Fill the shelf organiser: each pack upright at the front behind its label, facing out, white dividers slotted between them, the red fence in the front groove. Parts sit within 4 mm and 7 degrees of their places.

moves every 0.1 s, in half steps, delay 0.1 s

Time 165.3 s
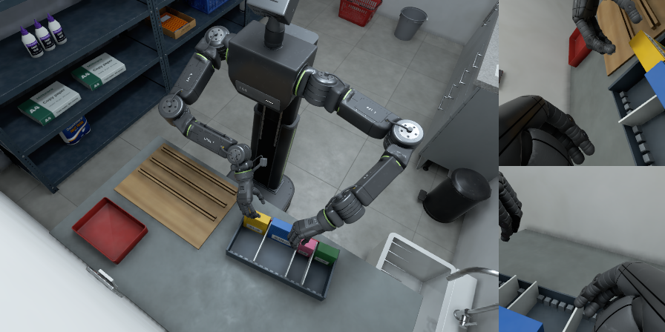C556 R520731368559577475463497407044t513511605i518568606m503567605r489568602l477569592e442699446 L549723334494594466600504491013t513474605i518449605m503448605r489448602l477446592e624670399

R480412571
R478444575
R480478567
R485498549
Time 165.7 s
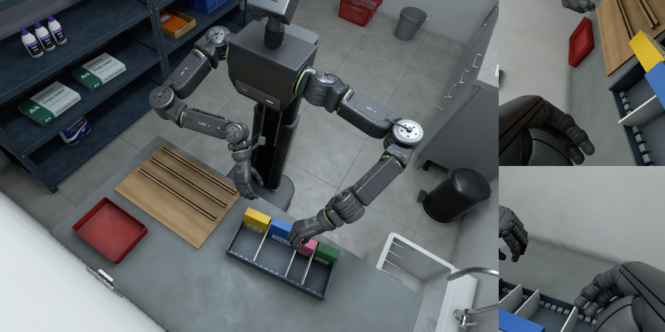C556 R517717378559577474463497407044t513511605i518568606m503567605r489568602l477569592e434692448 L549723334494594466600504491013t513474605i518449605m503448605r489448602l477446592e624670399

R492506528
R497504514
hold
R500500504
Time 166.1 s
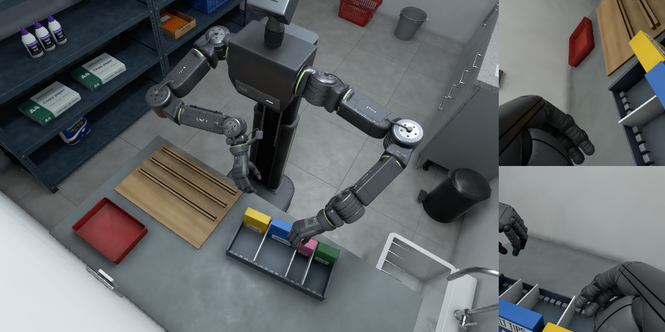C556 R516718383559577475463497407044t513511605i518568606m503567605r489568602l477569592e431693451 L549723334494594466600504491013t513474605i518449605m503448605r489448602l477446592e624670399

hold
hold
hold
hold
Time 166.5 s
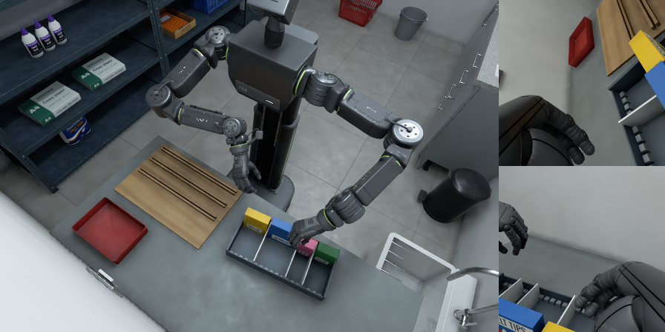C556 R516718383559577475464498407044t513511605i518568606m503567605r489568602l477569592e431693451 L549723334494594466600504491013t513474605i518449605m503448605r489448602l477446592e624670399

hold
hold
hold
hold
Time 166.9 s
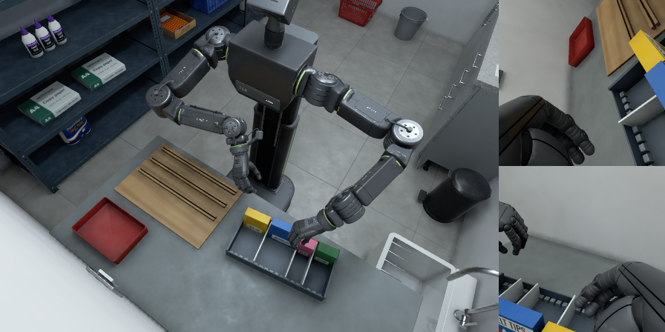C556 R516718383559577475464498407044t513511605i518568606m503567605r489568602l477569592e431693451 L549723334494594466600504491013t513474605i518449605m503448605r489448602l477446592e624670399

done
